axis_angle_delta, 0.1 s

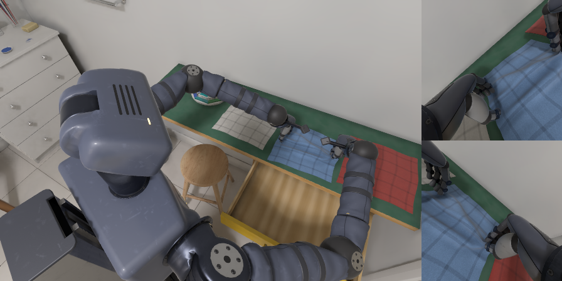R 708 -203 865, 3 8 -100, 91 42 6, 0, tips 15 35 124, 21 48 125, 4 46 125, -13 47 122, -28 49 109. L 651 -14 856, -2 -6 -100, -99 -17 3, 39, tips 15 -21 124, 21 -75 125, 4 -76 125, -13 -75 122, -27 -77 109. Base. Camera 39 -277 1643, 38 47 -80, 74 -67 -5

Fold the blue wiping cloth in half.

right position: 0.0 0.0 0.0; thumb: 0.1 1.1 -0.3; index: -0.1 -0.7 -0.2; middle: 0.0 -0.2 -0.1; ring: 0.0 0.1 0.0; little: 0.0 0.0 0.0
left position: -0.8 -0.3 -0.3; rotation: 0.16 -0.99 0.00 1.6; gripper: 3.9; thumb: 0.0 0.2 0.0; index: 0.0 0.1 0.0; middle: 0.0 0.1 0.0; ring: 0.0 0.0 0.0; little: 0.0 0.0 0.0
base: 0.0 0.0 0.0
